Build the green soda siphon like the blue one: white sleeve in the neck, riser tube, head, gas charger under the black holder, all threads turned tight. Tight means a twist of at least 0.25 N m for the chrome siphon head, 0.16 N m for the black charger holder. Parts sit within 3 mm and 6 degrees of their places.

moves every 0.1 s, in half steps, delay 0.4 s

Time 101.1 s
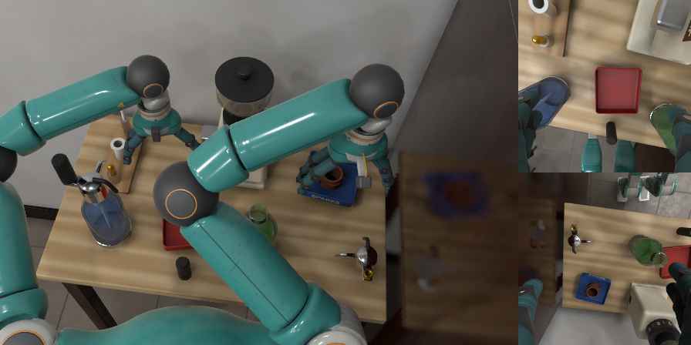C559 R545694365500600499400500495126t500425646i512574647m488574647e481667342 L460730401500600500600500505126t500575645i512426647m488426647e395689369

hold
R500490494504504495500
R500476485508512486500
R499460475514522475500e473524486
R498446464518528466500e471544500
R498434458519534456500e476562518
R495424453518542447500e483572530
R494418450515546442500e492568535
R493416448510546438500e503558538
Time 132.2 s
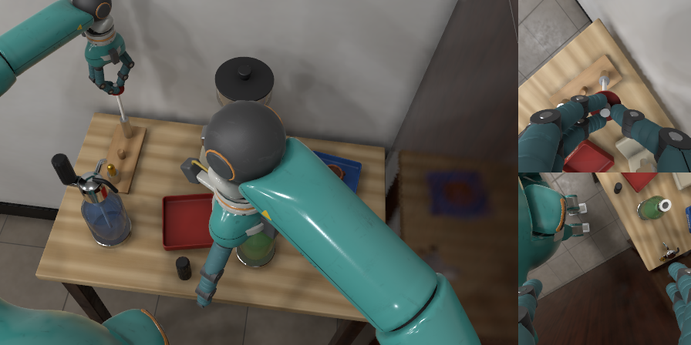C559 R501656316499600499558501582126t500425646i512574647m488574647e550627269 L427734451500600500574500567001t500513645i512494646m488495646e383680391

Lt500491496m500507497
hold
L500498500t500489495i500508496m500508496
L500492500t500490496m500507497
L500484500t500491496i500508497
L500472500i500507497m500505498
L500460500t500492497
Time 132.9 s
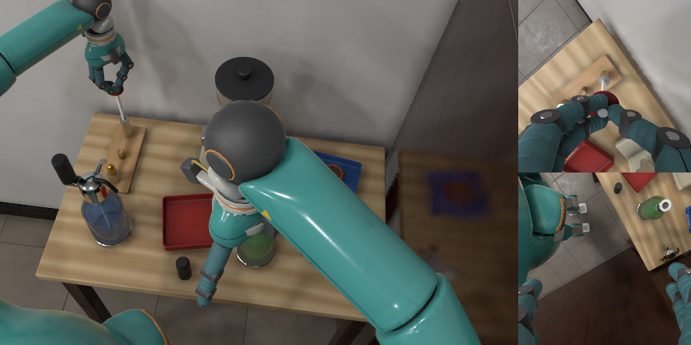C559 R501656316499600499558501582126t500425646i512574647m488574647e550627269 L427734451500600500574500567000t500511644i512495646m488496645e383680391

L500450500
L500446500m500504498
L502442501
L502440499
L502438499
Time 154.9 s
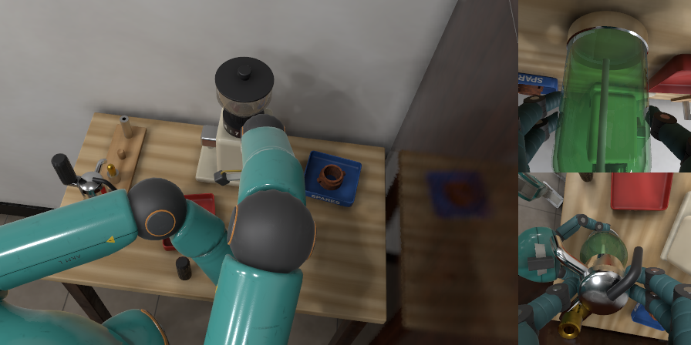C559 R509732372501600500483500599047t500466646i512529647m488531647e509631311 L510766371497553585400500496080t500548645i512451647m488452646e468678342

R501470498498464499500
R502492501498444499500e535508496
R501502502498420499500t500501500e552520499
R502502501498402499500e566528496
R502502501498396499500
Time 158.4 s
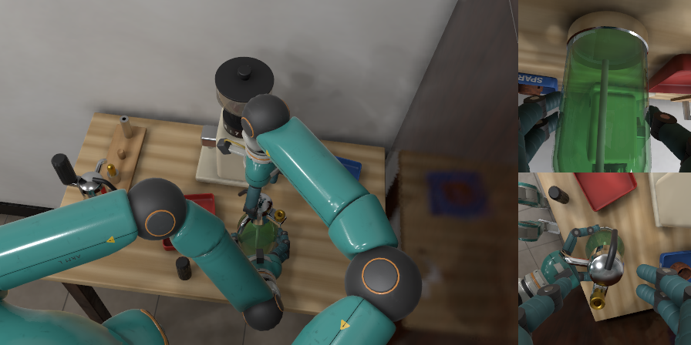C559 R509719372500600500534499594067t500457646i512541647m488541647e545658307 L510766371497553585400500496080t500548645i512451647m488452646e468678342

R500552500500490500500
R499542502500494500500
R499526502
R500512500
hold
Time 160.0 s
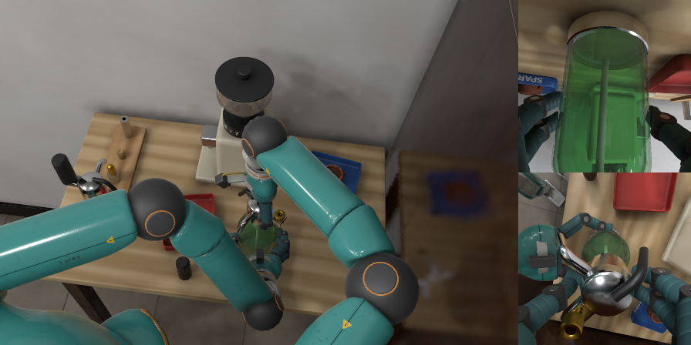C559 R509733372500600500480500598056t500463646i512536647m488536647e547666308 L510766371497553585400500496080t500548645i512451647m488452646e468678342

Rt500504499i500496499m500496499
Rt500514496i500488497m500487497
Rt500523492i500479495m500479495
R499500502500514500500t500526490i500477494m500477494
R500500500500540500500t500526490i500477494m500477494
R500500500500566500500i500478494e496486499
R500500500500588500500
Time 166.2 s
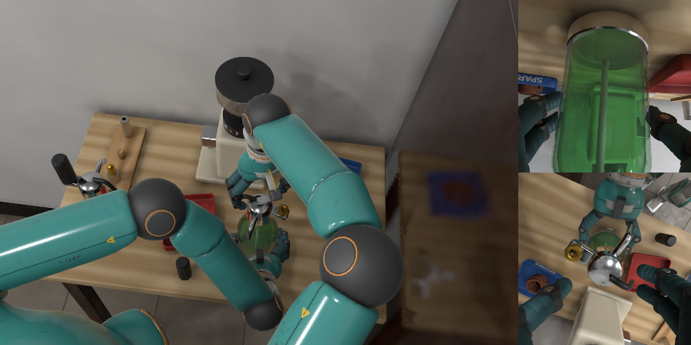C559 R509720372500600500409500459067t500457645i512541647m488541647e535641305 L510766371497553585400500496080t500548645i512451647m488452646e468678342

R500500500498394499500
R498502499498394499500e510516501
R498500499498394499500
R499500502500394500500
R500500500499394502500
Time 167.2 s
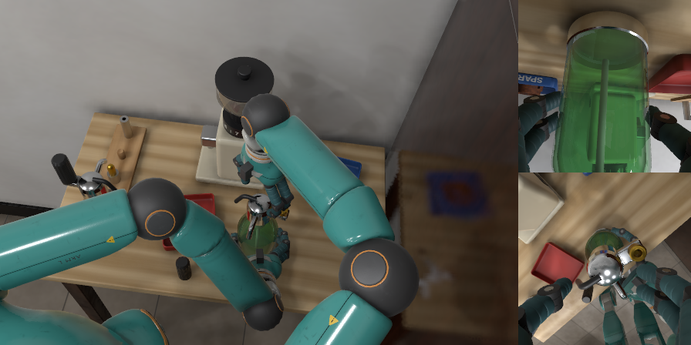C559 R509720373500600500567500426067t500457645i512541647m488541647e542651306 L510766371497553585400500496080t500548645i512451647m488452646e468678342

R500502500499394502500e506512500
R502500499498394499500
R500498500498394499500
R500502500498394499500
R502502501498394499500
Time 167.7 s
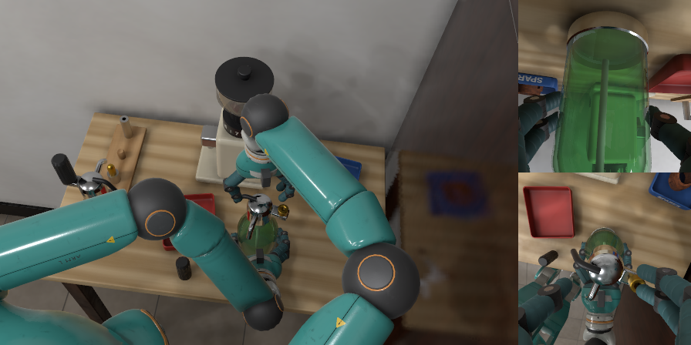C559 R509720372500600500597499526067t500457645i512541647m488541647e544656307 L510766371497553585400500496080t500548645i512451647m488452646e468678342

R502502501498394499500
R500502500498396501500e504510499
R500500500499412502500
R502504501500430500500
R502520501500452500500
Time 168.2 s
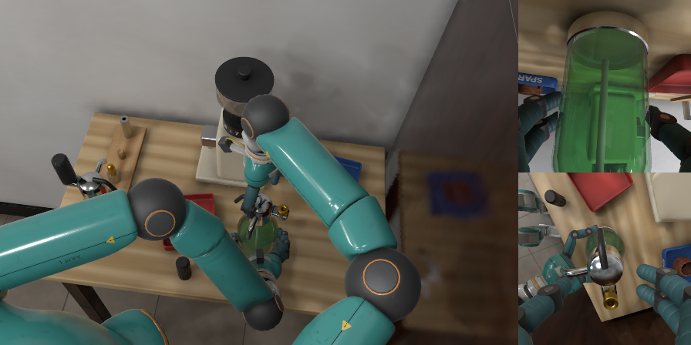C559 R509720372501600500531500595067t500457645i512541647m488541647e545660307 L510766371497553585400500496080t500548645i512451647m488452646e468678342

R500538500500468500500
R499550502500482500500e507542506
R499552502498490499500e510580509
R500542500e508572507
R502528501e504536501
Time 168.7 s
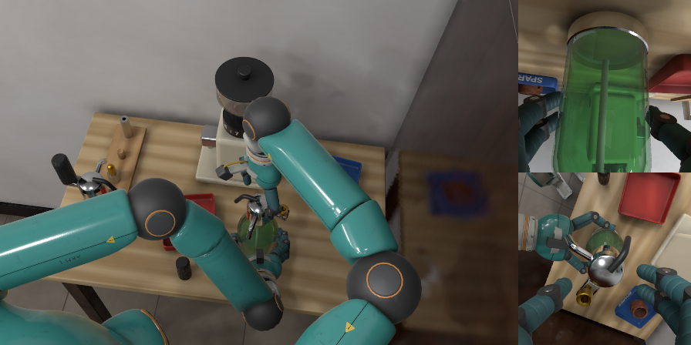C559 R509721372500600500462500593067t500457645i512541647m488541647e546663307 L510766371497553585400500496080t500548645i512451647m488452646e468678342

Re501508498 L498504499
R500504500
hold
hold
Rt500504500i500496500m500496500
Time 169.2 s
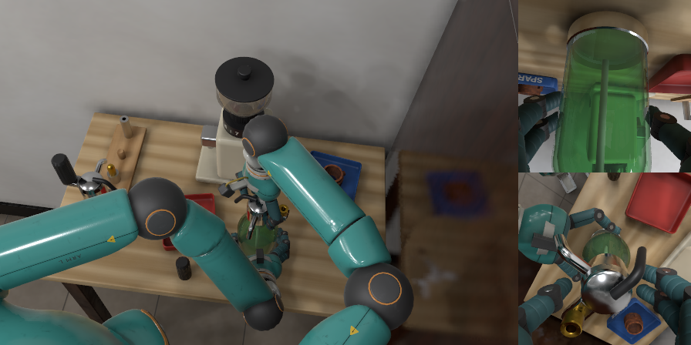C559 R509733372500600500451500587067t500457645i512541647m488541647e548677309 L510766371497553585400500496080t500548645i512451647m488452646e468678342

Rt500505500i500495500m500495500
Rt500505500i500495500m500495500
Rt500505500i500495500m500495500
Rt500505500i500495500m500495500
Rt500505500i500495500m500495500
Rt500505500i500495500m500495500
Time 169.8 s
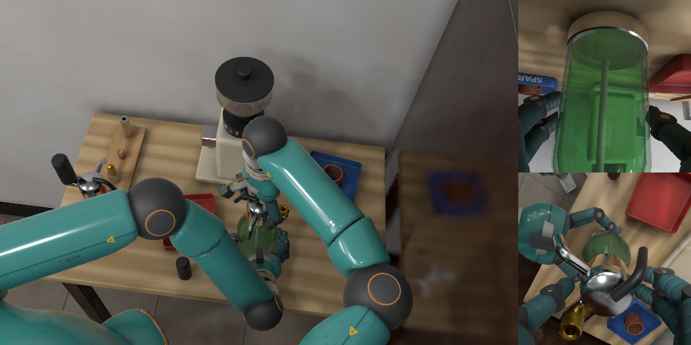C559 R509733372500600500451500587062t500460645i512538647m488539647e548677309 L509766371497553585400500496080t500548645i512451647m488452646e468678342

Rt500505500i500495500m500499500
Rt500505500i500499500
Rt500501500i500499500m500499500
Rt500510497i500491498m500490498
Rt500520494i500482496m500482496
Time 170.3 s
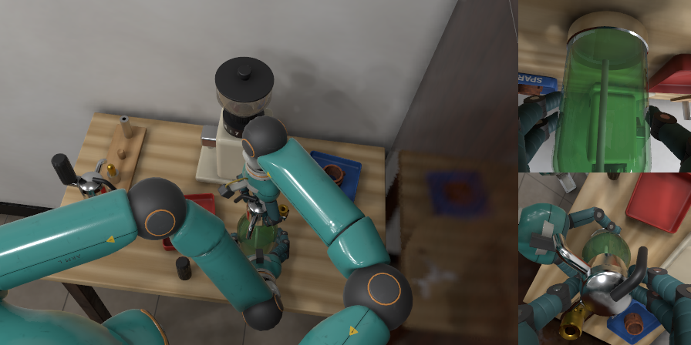C559 R509733372500600500451500587047t500468646i512532647m488533647e548677309 L509766371497553585400500496080t500548645i512451647m488452646e468678342

R500500500500504500500t500527490i500477493m500477494
R500500500502526501500
R500500500502552501500t500527490i500477493m500478494
R500500500500578500500
R500500500500596500500
R500500500501604498500
R500500500501606498500
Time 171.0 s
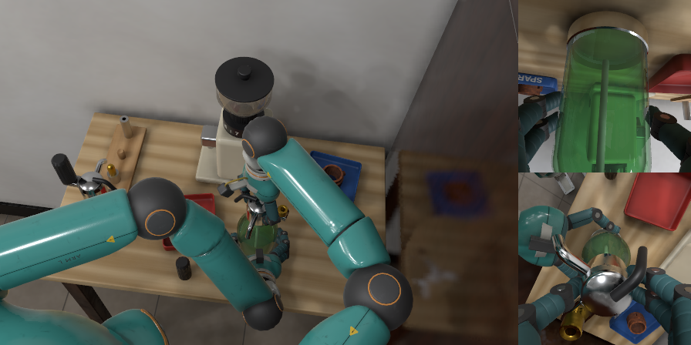C559 R509733372500600500458500591042t500471645i512530646m488531646e548677309 L509766371497553585400500496080t500548645i512451647m488452646e468678342

R502500501502606501500
R502500501502606501500
R502500501502606501500
R502500501502606499500
R502500501501608498500
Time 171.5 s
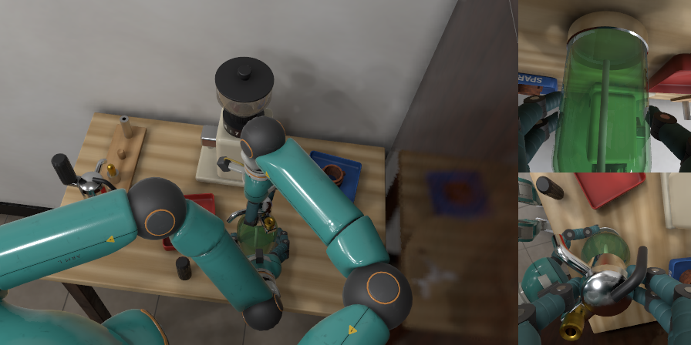C559 R509733372501600500542500591042t500471645i512530646m488531646e548677309 L509766371497553585400500496080t500548645i512451647m488452646e468678342

R502500501500608500500
R502500501502606501500
R502500499502606499500e501488498
R502500499501606498500
R502500499500606500500
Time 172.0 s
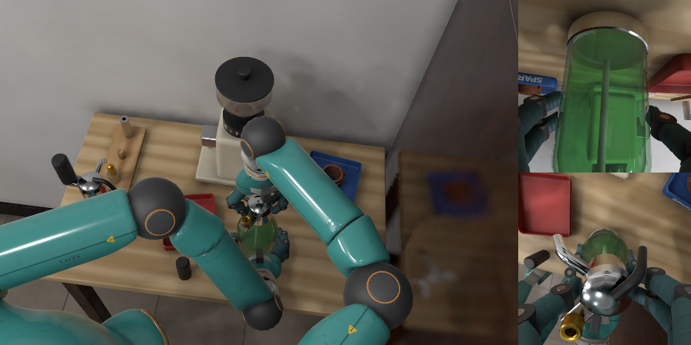C559 R509733373500600500599500515042t500471645i512530646m488530646e548676309 L509766371497553585400500496080t500548645i512451647m488452646e468678342

R502500499500606500500
R502500499500606500500
R502500499501606498500
R502500499501606498500
R501500498500606500500
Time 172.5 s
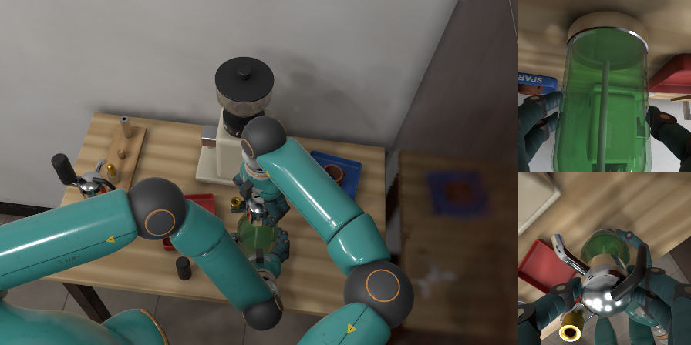C559 R509734373500600500574500432042t500471645i512530646m488530646e548674309 L510766371497553585400500496080t500548645i512451647m488452646e468678342

R501500498500606500500
R501500498500606500500
R501500498500606500500
R501500498502606501500e499486498
R501500498502606501500
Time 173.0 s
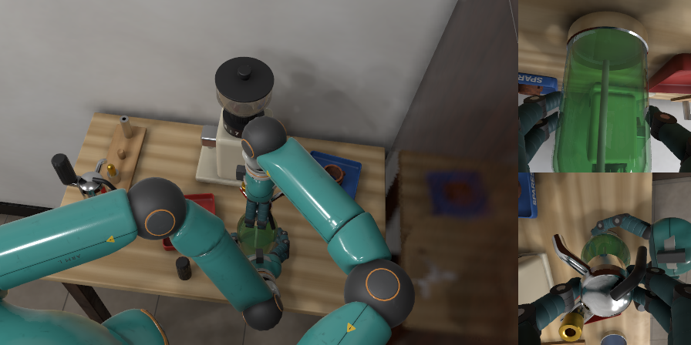C559 R509734373500600500474500403042t500471645i512530646m488530646e548673309 L509766371497553585400500496080t500548645i512451647m488452646e468678342

R501500498500606500500
R501500498500606500500
R498500499500606500500
R499500498502604501500
R500500500502588499500
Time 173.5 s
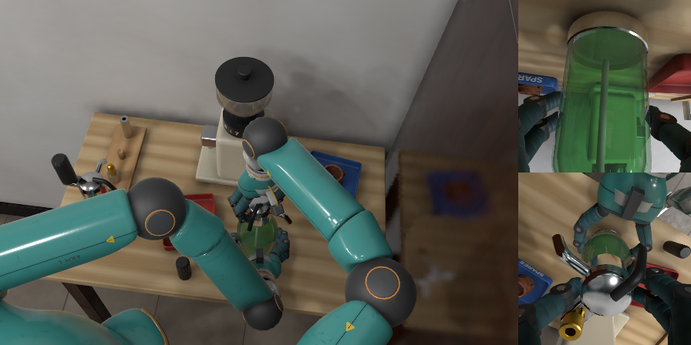C559 R510734373500600500409500459042t500471645i512530646m488530646e547671308 L510766371497553585400500496080t500548645i512451647m488452646e468678342

R500500500501568498500
R500500500500540500500
hold
hold
hold
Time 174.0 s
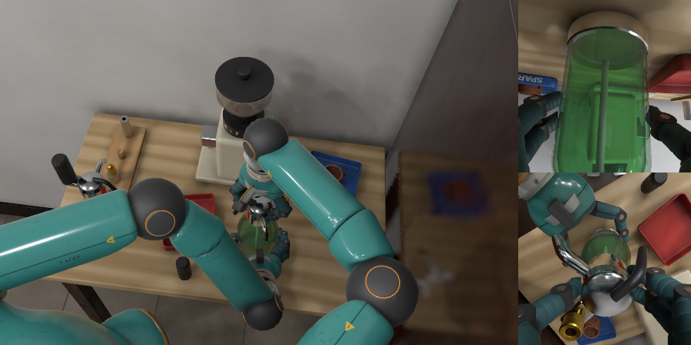C559 R510734372500600500415500552042t500471645i512530646m488530646e547669308 L510766371497553585400500496080t500548645i512451647m488452646e468678342

R499498502t500514496i500489497m500489497
Rt500499500i500499500m500499500
Rt500499500i500501500m500501500
R502496501t500498500i500503500m500503500
R502494501500498500500t500498500i500504500m500504500
R500486500500496500500t500492500i500508500m500508500
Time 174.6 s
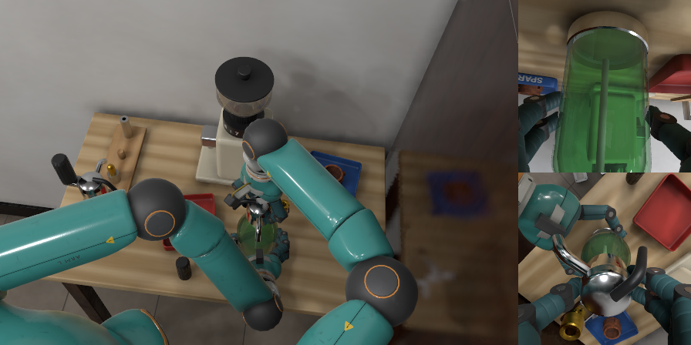C559 R509734372500600500430500571043t500470645i512530646m488531647e547669308 L509766371497553585400500496080t500548645i512451647m488452646e468678342

R500470500500494500500t500490500i500510500m500508500
R500452500500492500500i500507500
R498446501500488500500 Lt500471495m500525498
R498452501498480499500
R500470500498464499500
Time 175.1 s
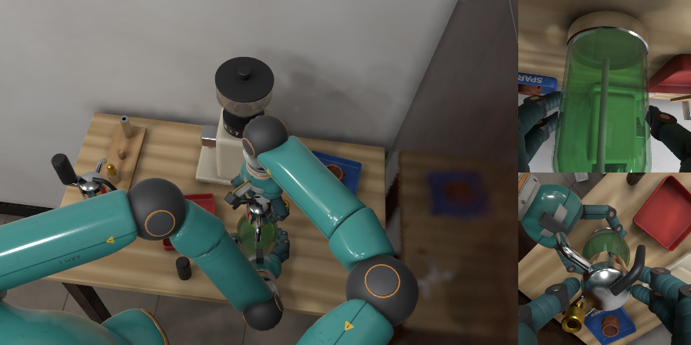C559 R510731372500600500428500570056t500464645i512537647m488537647e547668308 L509766371497553585400500496080t500548645i512451647m488452646e468678342

R500490500500444500500
R502500501500422500500
R501502502498406499500
R499502502498398499500
R499500502498396499500
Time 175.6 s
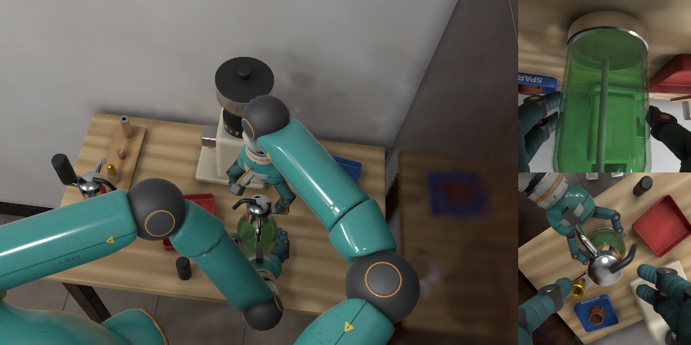C559 R509720372500600500414500551067t500458645i512541647m488541647e546663307 L509766371497553585400500496080t500548645i512451647m488452646e468678342

R499500502498396499500
R499500502500398500500
R500502500500398500500
R500500500498396499500
R500500500498396499500
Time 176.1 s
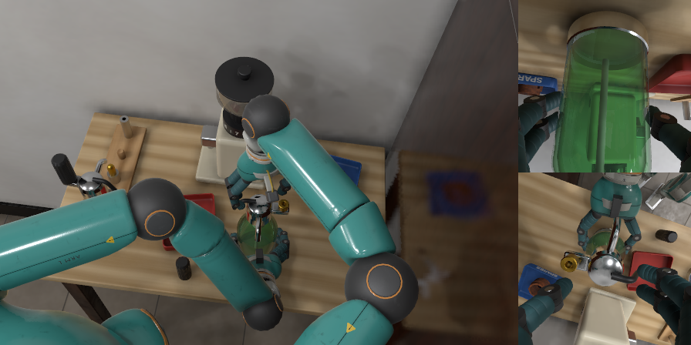C559 R509720373500600500406500465067t500458645i512542647m488541647e546665308 L509766371497553585400500496080t500548645i512451647m488452646e468678342

R499500502498396499500
R499500502498396499500
R500500500498396501500
R500502500499398502500
R498500499500398500500
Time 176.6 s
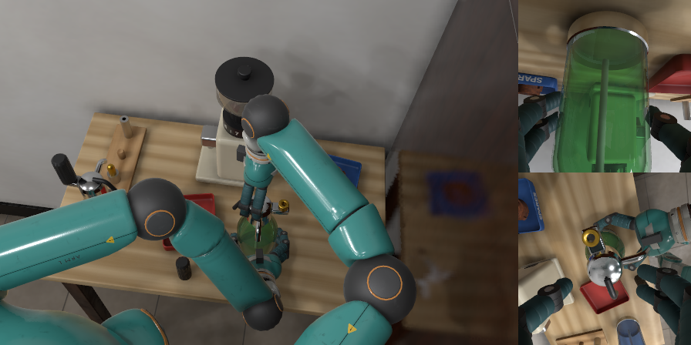C559 R509720373500600500476500403067t500458645i512542647m488541647e546668308 L509766371497553585400500496080t500548645i512451647m488452646e468678342

R498500499500396500500
R500500500498396499500
R500502500498396499500
R500500500500396500500
R500500500500396500500
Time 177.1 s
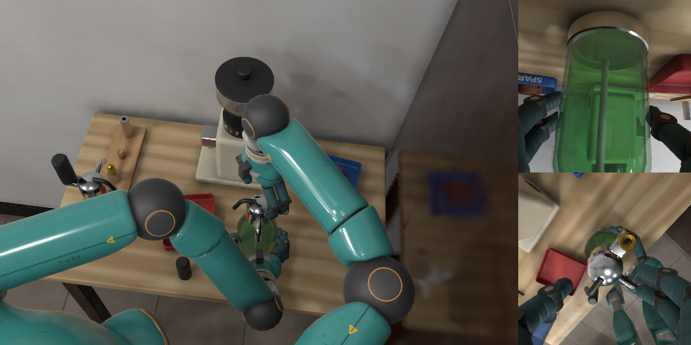C559 R509720373500600500566500425067t500458645i512542647m488541647e547670309 L509766371497553585400500496080t500548645i512451647m488452646e468678342

R500500500498398499500
R500502500498398499500
R500500500498400499500
R502500499499414502500
R502504499499432502500
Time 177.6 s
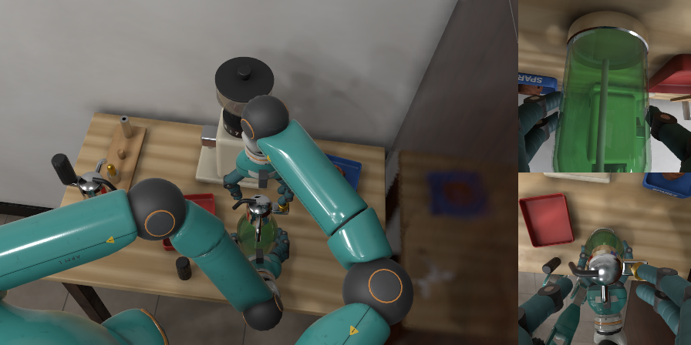C559 R509720373500600500599500512067t500458645i512542647m488541647e547672309 L509766371497553585400500496080t500548645i512451647m488452646e468678342

R502520501500452500500
R499538502498468499500
R500550500498482499500
R500552500500490500500
R500540500
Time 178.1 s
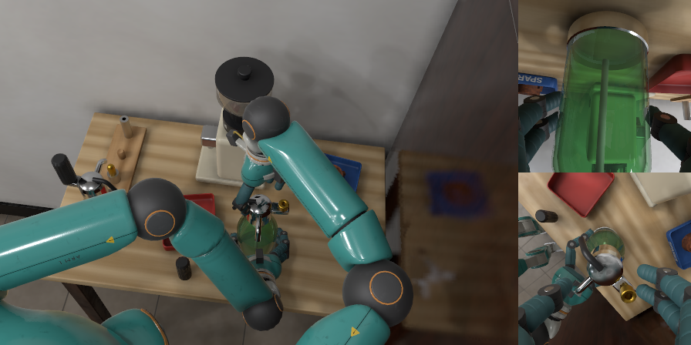C559 R509721372500600500562500578067t500458645i512542647m488541647e547673309 L509766371497553585400500496080t500548645i512451647m488452646e468678342

R500526500
R500512500
hold
hold
Rt500504500i500496500m500496500
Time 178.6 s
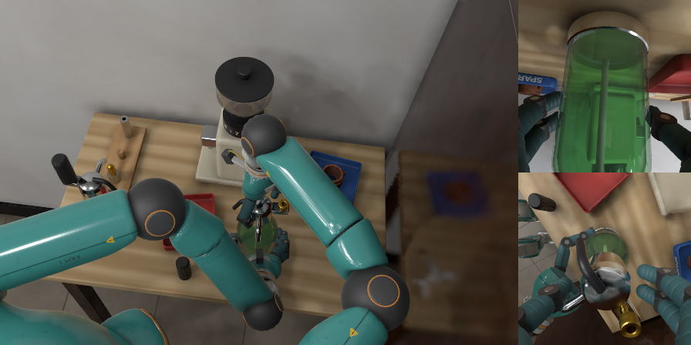C559 R509733372500600500551500586067t500458645i512542647m488541647e548679309 L509766371497553585400500496080t500548645i512451647m488452646e468678342

Rt500505500i500495500m500495500
Rt500505500i500495500m500495500
Rt500505500i500495500m500495500
Rt500505500i500495500m500495500
Rt500505500i500495500m500495500
Rt500505500i500495500m500495500
Rt500505500i500495500m500495500
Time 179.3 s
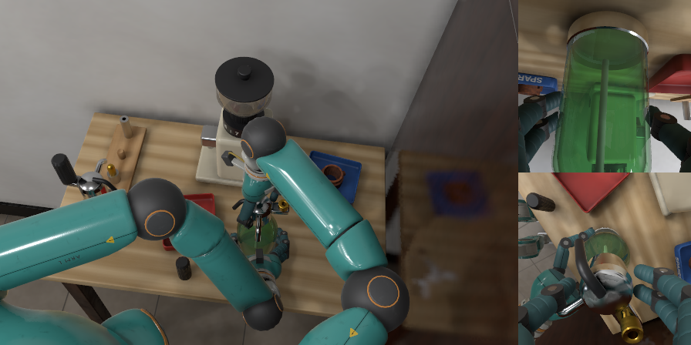C559 R509733372500600500552500586058t500462645i512538647m488537647e548680309 L509766371497553585400500496080t500548645i512451647m488452646e468678342

Rt500500501i500499500m500499500
Rt500512497i500491498m500491498
Rt500525492i500481495m500481495
Rt500534485i500473491m500473491
R500500500500504500500t500533486
R499500502500524500500t500534485i500472491m500472491
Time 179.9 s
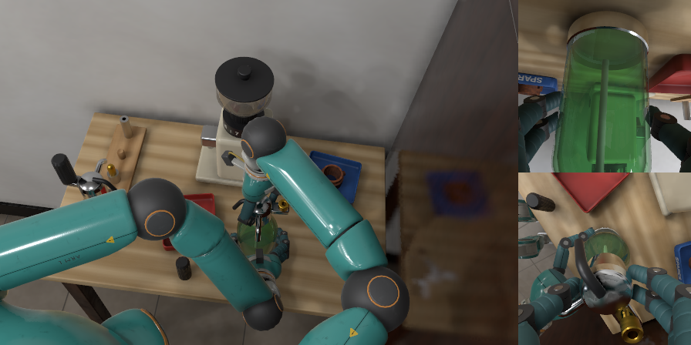C559 R509733372500600500552500586045t500469646i512531647m488531647e548680309 L509766371497553585400500496080t500548645i512451647m488452646e468678342

R499500502500550500500t500533486
R499500502502576501500m500473491
R501500504502594501500
R501500504500600500500
R501500502500602500500e499490502
R501500502502602499500
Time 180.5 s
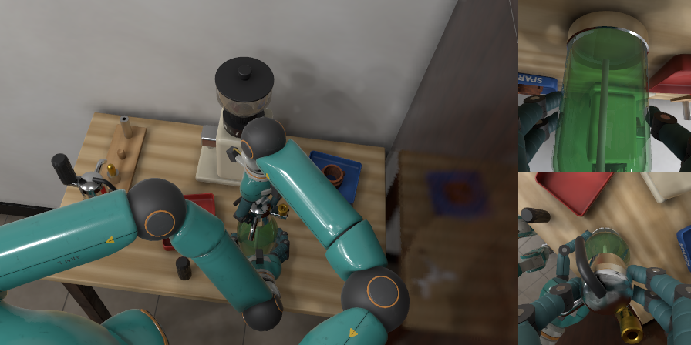C559 R509734372500600500572500570042t500471645i512530646m488530646e548680309 L509766371497553585400500496080t500548645i512451647m488452646e468678342

R501500502502600499500
R503500503500586500500
R503500503500568500500
R502500501500554500500
R502500501500544500500
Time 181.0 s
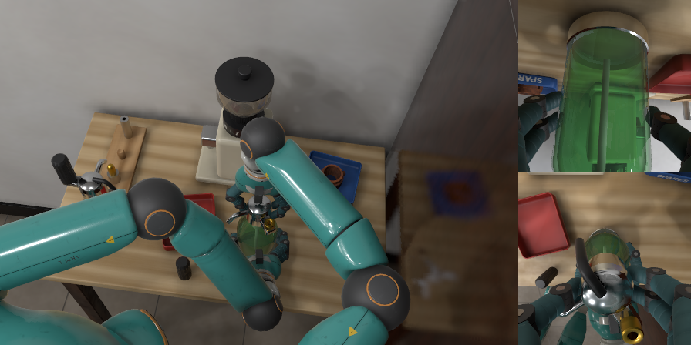C559 R509734372500600500600500493042t500471645i512530646m488530646e548679309 L509766371497553585400500496080t500548645i512451647m488452646e468678342

R504500501500538500500
R502500501501536498500
R502500501501536498500
R502500499500538500500
R502500499500538500500
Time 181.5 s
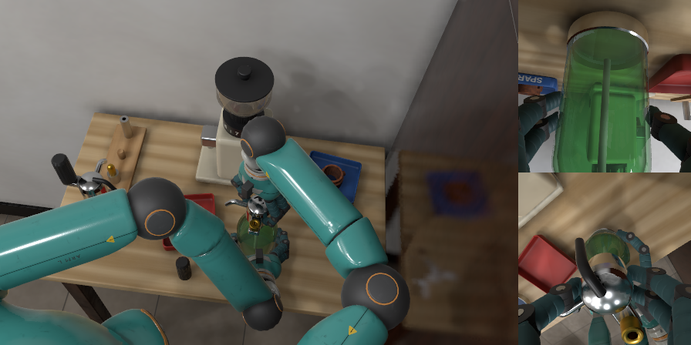C559 R509734373500600500577500437042t500470645i512530646m488530646e548679309 L509766371497553585400500496080t500548645i512451647m488452646e468678342

R502500499500538500500
R502500499500538500500
R502500499500536500500
R500500500500524500500
R498500499i500475492m500472491
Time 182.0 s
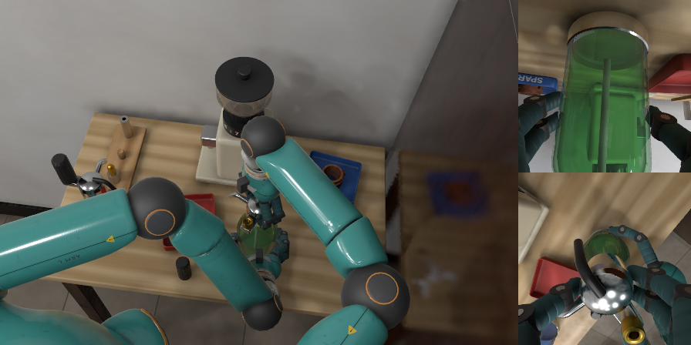C559 R509734373500600500549500413043t500470645i512530646m488530646e548678309 L509766371497553585400500497080t500548645i512451646m488452646e468678342

hold
hold
R496498499t500518495i500487497m500485497 L500502500t500485499i500511500m500513500
Rt500499500i500499500m500499500 Lt500501500i500500501m500500501
Rt500498500i500501500m500501500 Lt500501500i500499500m500499500
R498498499t500498500i500503500m500502500 Lt500502500i500497500m500497500
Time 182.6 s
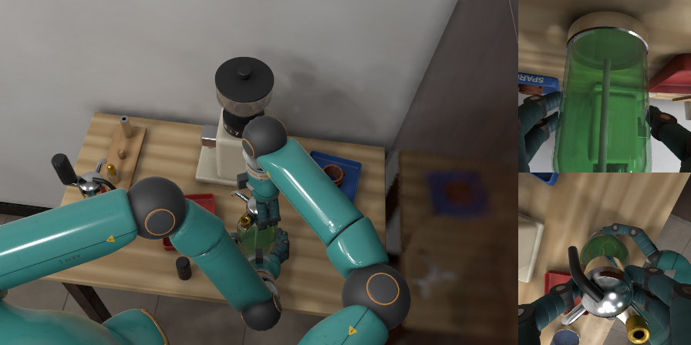C559 R510734373500600500531500405042t500470645i512528646m488530646e548678309 L510766371498553585400501497080t500549645i512451646m488452646e468678342

Rt500498500i500504500m500504500 L501498498t500503500i500497500m500497500
Rt500493500i500509500m500508500 L499496496t500508500i500492500m500493500
R498494499t500483500i500517500m500516500 L500496494t500514500i500487500m500487500
R500488500t500477500i500523500m500522500 L500496492i500490500m500489500
R500482500t500476500i500525500m500524500 L501490484
R500478500m500516500 L502482473t500502500
R500472500 L502474459
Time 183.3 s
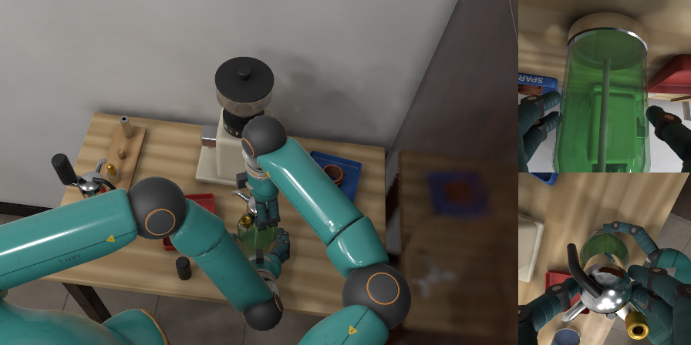C559 R509733373500600500530500405052t500465645i512533647m488535647e548678309 L509766371497553585400500496091t500554645i512446647m488447647e468678342

R500468500 L503468449
R500466500 L501468446
R500464500 L502470451
R500462500 L501478463
R500458500 L500486477
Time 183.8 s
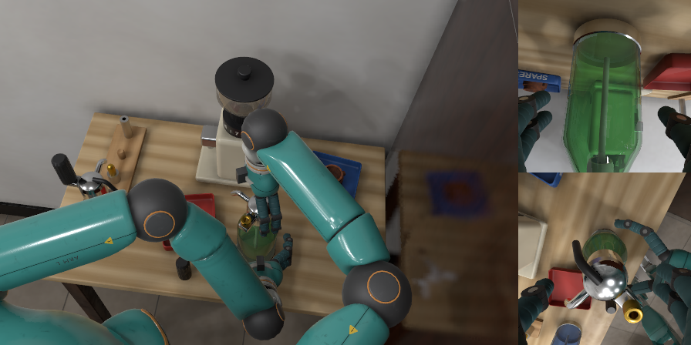C559 R509729373500600500530500405107t500437646i512561647m488562647e547675309 L510763366497553585400501496112t500565645i512436647m488436647e469675339

R502458501
R504462499 L501498498
R510468501 L500500500
R515478500
R511488499
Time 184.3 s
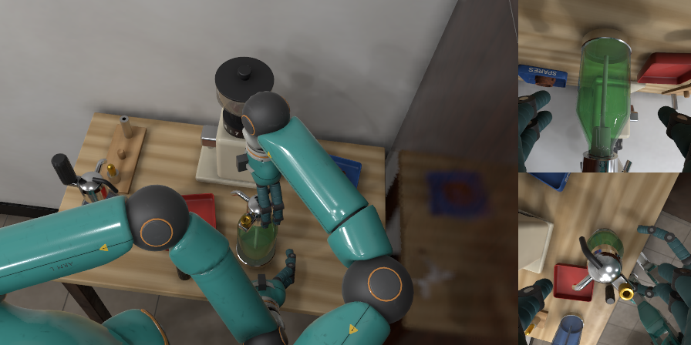C559 R509717373500600500530500405110t500436646i512563647m488563647e546670309 L510755353497553585400500496112t500565645i512436647m488436647e470670334

hold
hold
hold
B499501496
B498504483
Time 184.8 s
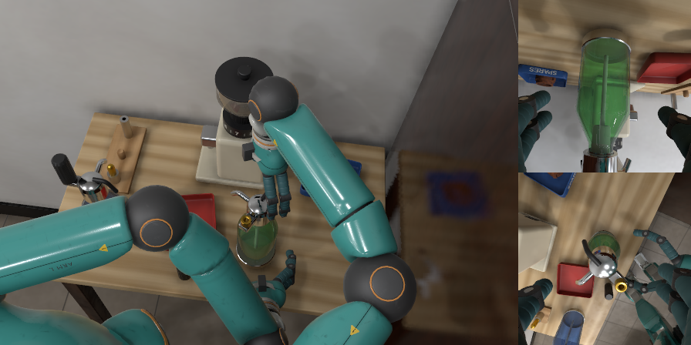C559 R512710373500600500530500405110t500436646i512563647m488563647e546666308 L510755353497553585400500496112t500565645i512436647m488436647e470670334

R498500499 B497508466
B495511450
B494513440
B493514436
B493514438
B494512446
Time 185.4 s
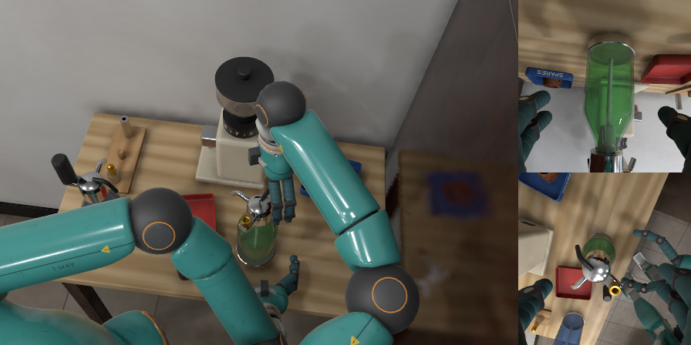C559 R515710369500600500525500403110t500436646i512563647m488563647e546666303 L513755350501553585400500501112t500565645i512436647m488436647e472670332

B496509460
B498505477
hold
hold
hold
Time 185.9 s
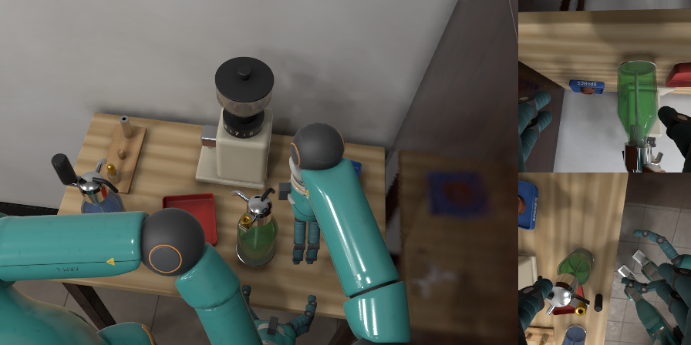C559 R527710350500600500503500400110t500436646i512563647m488563647e543666279 L520755332520553582403500523112t500565645i512436647m488436647e477670324

hold
hold
R506504500 L486504506t500491500i500507500m500507500
R513508500 L469508514t500486500i500511500m500512500
R518512501 L450510523498494501500i500511500m500512500
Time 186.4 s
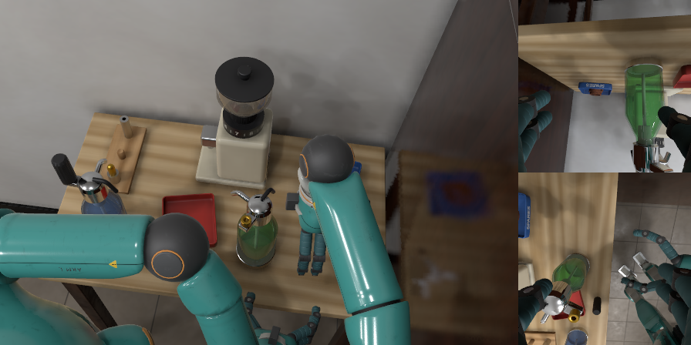C559 R529710347500600500499500400110t500436646i512563647m488563647e542666275 L522755329523553581404500527112t500565645i512436647m488436647e478670323

R522514502499502502500 L437514529496486501500i500511500m500512500
R527520502500506508500 L423518536489472501500t500497500i500511500m500512500
R529524502502510515500 L415520542485460502500t500497500i500511500m500512500
R527530506503512520500 L411518547480450503500t500494500i500511500m500512500
R522536509503514524500 L411518549479444500500t500492500i500512500m500512500
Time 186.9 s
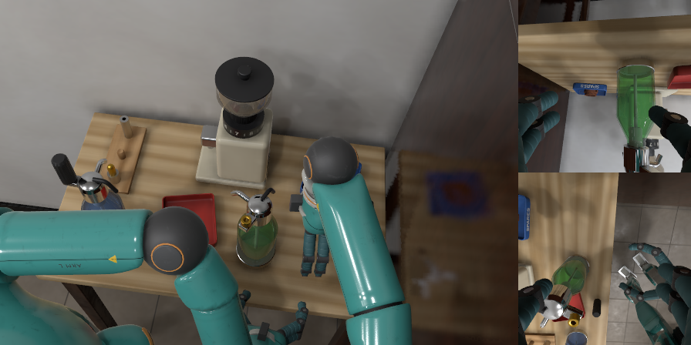C559 R531712347500600500499500400110t500436646i512563647m488563647e542667275 L515756332522554581403500526091t500553645i512446647m488446647e478668326

R513540514504518528500 L410518551478440498500t500491500i500512500m500512500
R501542517505520531500 L411518555476438495500t500491500i500512500m500512500
R492540519505520531500 L415516562476434491500t500489500i500512500m500505500
R487538517507520531500 L417514567477432487500t500488500i500506500m500505500e431486619
R483536516509522532500 L420510572477430485500t500488500i500505500m500504500e412482620
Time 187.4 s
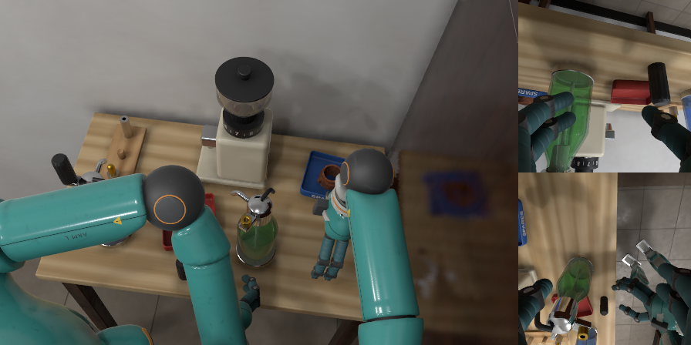C559 R538719348485599502489500401110t500436646i512563647m488563647e544673274 L492761343492565575401501488067t500546645i512462647m488464647e475667343

R481536513509522532500 L425508578480428484500t500498499i500503499m500503499e394482619
R482536511512520531500 L433506585483428480500t500491498i500510498m500510498
R480534511514520531500 L441502593486430477500t500497500i500501500m500501500
R480534511514522529500 L452496600491430474500t500489498i500506498m500506498
R481538509514522529500 L457492602493430473500t500499501i500496501m500497501
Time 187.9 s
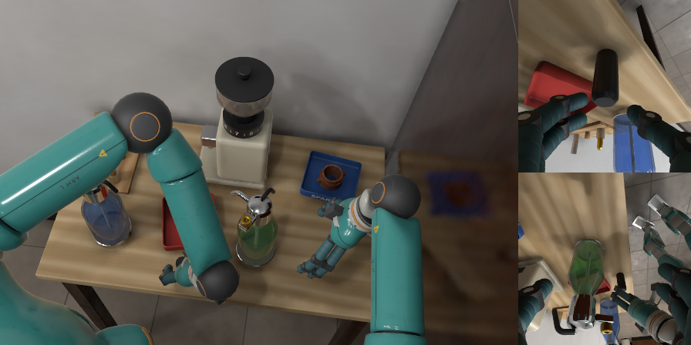C559 R535729353458590513470500405110t500436646i512563647m488563647e545685273 L468766359462582543426501432038t500530646i512475647m488475647e459664375

R481540507516520530500 L465488604497430474500
R482542505519520528500 L467486605499432475500e364504529
R484542504518518524500 L463486604504434474500
R487540502517518522500 L454484599507438477500
R487538502515516521500 L440482584508442479500
